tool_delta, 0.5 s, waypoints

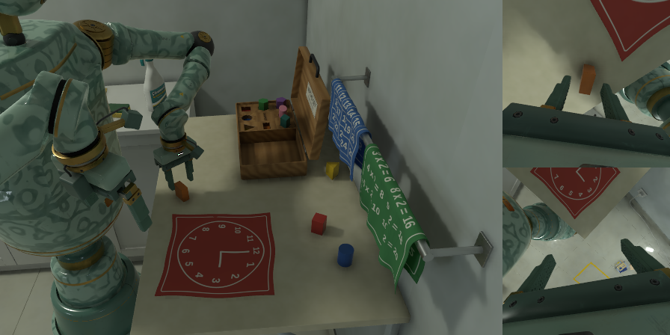R -234 455 500, 9 98 15, 86 0 -51, 110. L -226 742 930, 0 100 0, -77 0 -64, 51. Base. Camera 805, -2 60 80, 100 4 0

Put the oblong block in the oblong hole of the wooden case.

R500500500 L500502522500500500500 B500500500
